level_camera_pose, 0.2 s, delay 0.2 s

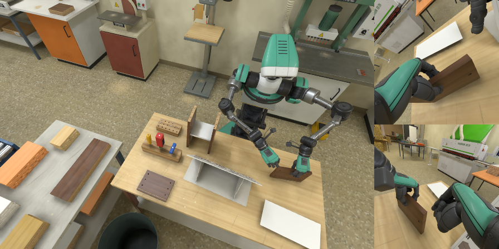R 562 1018 493, 55 83 -10, 27 -29 -92, 0, tips 21 44 80, 17 47 124, 6 44 74, -10 40 66, -22 39 60. L 690 1097 473, 1 100 0, 17 0 99, 9, tips 16 -34 124, 25 -58 125, 7 -58 124, -10 -41 63, -21 -39 57. Base. Camera 1209, 2 80 60, 100 -3 0
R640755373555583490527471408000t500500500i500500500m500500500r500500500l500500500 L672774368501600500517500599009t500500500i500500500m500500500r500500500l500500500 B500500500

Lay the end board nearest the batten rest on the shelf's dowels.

Ri500501500 L672773368501600500517500599000t508451467i494527486m497524486r500500496l501500497
